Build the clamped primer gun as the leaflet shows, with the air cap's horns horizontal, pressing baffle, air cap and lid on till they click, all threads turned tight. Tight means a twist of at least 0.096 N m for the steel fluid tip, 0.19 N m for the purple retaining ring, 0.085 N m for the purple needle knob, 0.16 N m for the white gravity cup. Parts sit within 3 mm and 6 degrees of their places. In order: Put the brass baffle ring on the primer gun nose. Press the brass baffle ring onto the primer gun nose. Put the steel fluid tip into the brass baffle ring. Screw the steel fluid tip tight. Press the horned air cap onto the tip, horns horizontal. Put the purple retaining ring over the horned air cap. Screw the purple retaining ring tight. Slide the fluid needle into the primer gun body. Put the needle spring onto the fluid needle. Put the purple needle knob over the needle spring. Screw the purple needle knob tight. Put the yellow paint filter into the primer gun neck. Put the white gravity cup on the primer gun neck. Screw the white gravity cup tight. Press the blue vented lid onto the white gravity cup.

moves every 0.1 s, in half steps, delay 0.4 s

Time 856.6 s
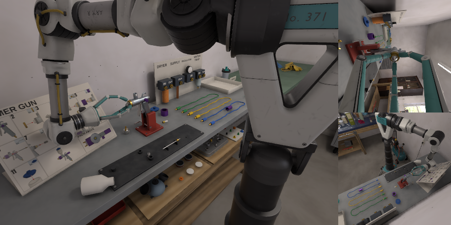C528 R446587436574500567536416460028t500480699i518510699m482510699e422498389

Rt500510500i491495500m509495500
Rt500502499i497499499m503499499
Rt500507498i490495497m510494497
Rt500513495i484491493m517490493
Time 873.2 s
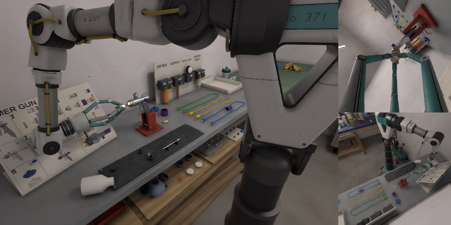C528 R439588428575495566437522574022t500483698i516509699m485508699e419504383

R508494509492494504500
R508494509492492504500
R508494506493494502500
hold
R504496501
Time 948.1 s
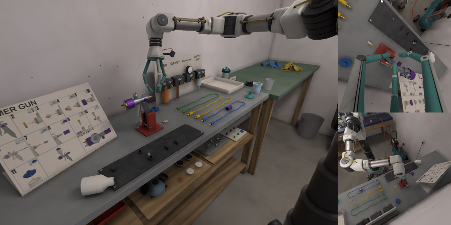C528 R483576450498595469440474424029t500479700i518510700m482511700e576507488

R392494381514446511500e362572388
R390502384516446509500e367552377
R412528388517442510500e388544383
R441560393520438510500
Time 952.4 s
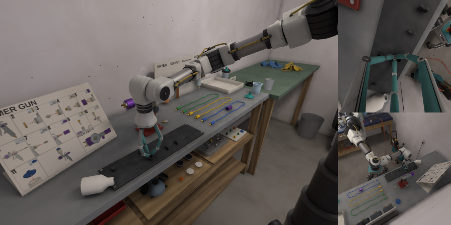C528 R472626397500600500556500417009t500491700i510505700m490506700e546542451

Ri491494496
Rt500504499i495497498m508496497
hold
Rm509496497
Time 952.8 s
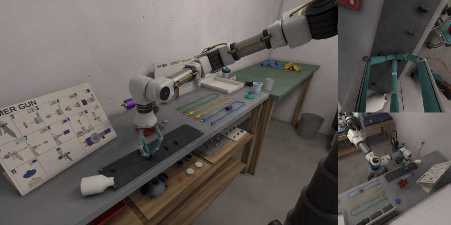C528 R472626397501600500556500417006t500492699i508505699m490505700e546542451

Rt500505498
hold
R501492498
R504470501499500502500
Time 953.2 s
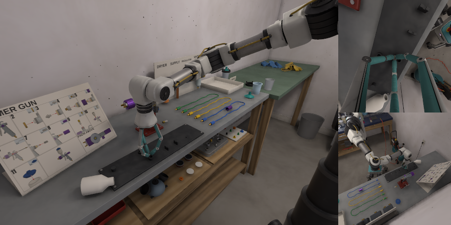C528 R472626397501600500556500417006t500491699i508505699m490505700e546542451

R510442503496504505500e509472532
R534416518484512515500
R562400534471522526500i493496498
R587394551459530534500t500506498i492495497m510495496
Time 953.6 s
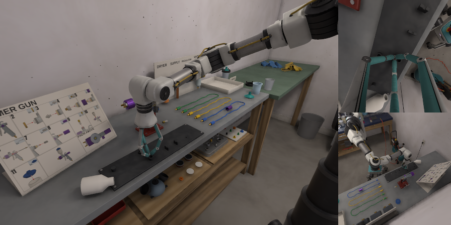C528 R472625397500600500556500417006t500492699i508505699m490505700e546542451

R601390556453534539500t500507498i491495496m512494495
R602392554448534539500
R597396553445532539500
R581412561442530537500i491495496m511494496e654278581
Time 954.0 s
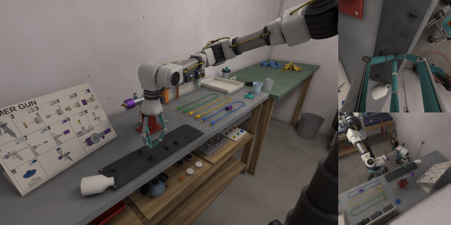C528 R478612401488599488548495413006t500492699i508505699m490506700e557533469

R559432582438530536500e641304549
R531456608433528532500
R508478636427524530500
R492498654423522529500
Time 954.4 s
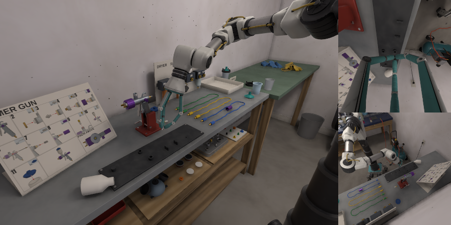C528 R491595410463586466534479408006t500492699i508504699m491506699e583504492

R483508662422520531500
R477512663423520529500t500506498i492497497m510494496
R475510656427516527500i491496497m511493496
R473506642432512527500
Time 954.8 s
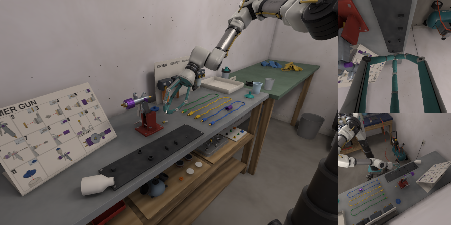C528 R491588428443561445526450417006t500492699i508504699m491506699e600488495

R477504623439508524500
R479502594450506520500m512494495
R479498557465504514500
R481496526478504509500
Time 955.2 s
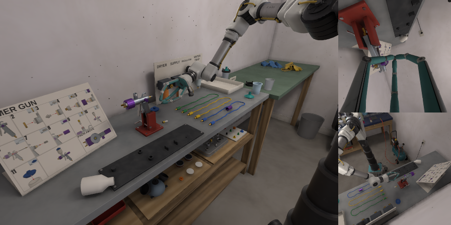C528 R486589453431526433528424441006t500492699i508505699m490505700e594497495

R485496506488502506500t500504499i494497498m508496497
R490496500
hold
R498496499499502502500
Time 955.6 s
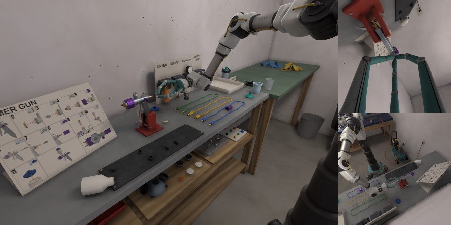C528 R481588465428505431534415459006t500492699i508505699m490505699e586510492

hold
hold
hold
hold
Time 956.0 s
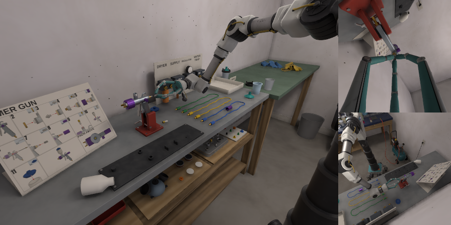C528 R480588466427502431535415461006t500492699i508505699m490505699e585513491

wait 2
R501496496
R496496495499500502500
R495496494
R493498490
R493498490
R492496487
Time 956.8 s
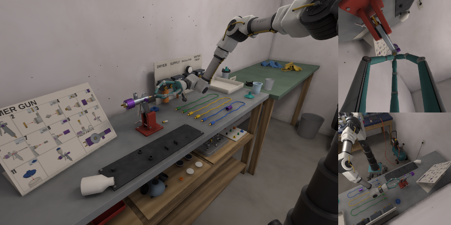C528 R479588466427501432535415461006t500492699i508505699m490505699e585513491

R491496488
R491496488
R491496488
R493496490
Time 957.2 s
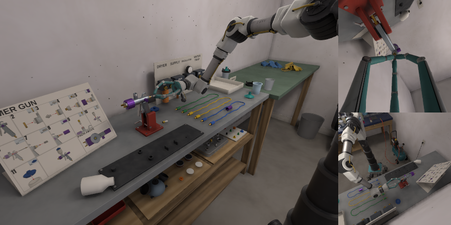C528 R478588464427500432535415462006t500492699i508505699m490505699e584514491

R494496488
hold
R498496493
hold
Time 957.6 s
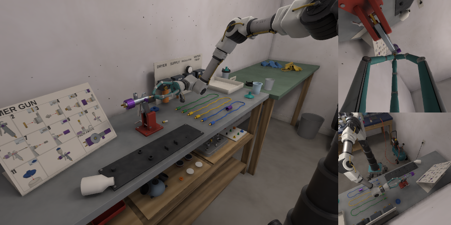C528 R476588463427500432535415462006t500492699i508505699m490505699e583514491

hold
hold
Rt500503499i495497498m506496498
Rt500501499i498499499m502499499
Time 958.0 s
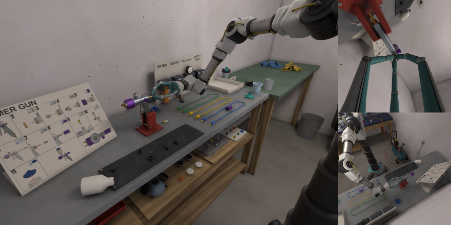C528 R475588462427500432535415462006t500492699i508505699m490505699e583515491

Rt500499500i501500500m499500500
Rt500499500i501501500m499501500
Rt500498500i502501500m499501500
Rt500498500i502501500m498501500
